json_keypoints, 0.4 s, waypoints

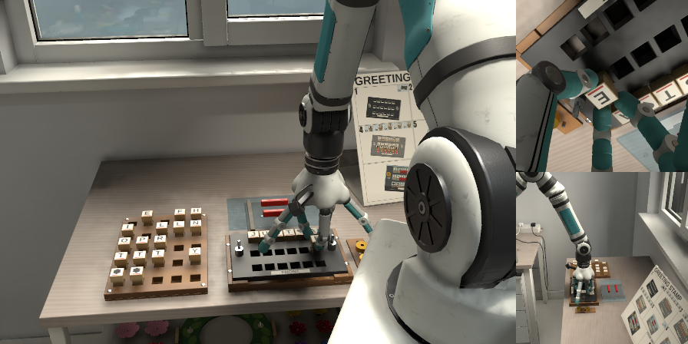R 307 -378 789, 0 0 -100, 48 -88 0, 22, tips 0 -20 147, 106 -34 135, 12 15 147, -11 15 147, -105 -34 135. Base. Camera 100 367 1350, 35 -80 -48, -92 -40 -1
{"arm": {"points": [307.3, -378.4, 909.3, 296.7, -359.4, 789.4, 317.0, -396.7, 789.2], "thumb": [0.0, -19.6, 146.9], "index": [106.0, -34.4, 135.2], "middle": [11.8, 15.2, 146.8], "ring": [-11.0, 15.4, 147.0], "little": [-105.5, -34.1, 135.0]}, "base": [0.0, 0.0, 0.000]}

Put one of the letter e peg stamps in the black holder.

{"arm": {"points": [307.1, -378.9, 896.2, 299.9, -366.5, 776.2, 313.4, -390.9, 776.2], "thumb": [0.0, -17.0, 145.2], "index": [106.3, -34.4, 134.6], "middle": [11.0, 13.3, 146.0], "ring": [-10.2, 13.2, 145.7], "little": [-106.4, -34.2, 134.6]}, "base": [0.1, 0.0, 0.000]}
